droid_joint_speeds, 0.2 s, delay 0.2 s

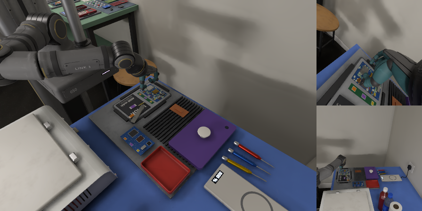R joints 58 85 86 122 -70 51 -31, 387 168 28, 0 0 -100, 5 100 0, 19, tips 13 17 90, 14 62 91, 5 37 62. Torso joints 465. Base. Camera 807 -229 501, -48 51 -71, 75 67 -3

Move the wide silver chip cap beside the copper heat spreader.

[0.00, 0.01, -0.04, -0.01, -0.02, -0.02, -0.02, 0.76, 0.000, 0.000, 0.000, 0.000, 0.000, 0.000, 0.000, 0.000, 0.000, 0.000, 0.000, 0.000, 0.00]
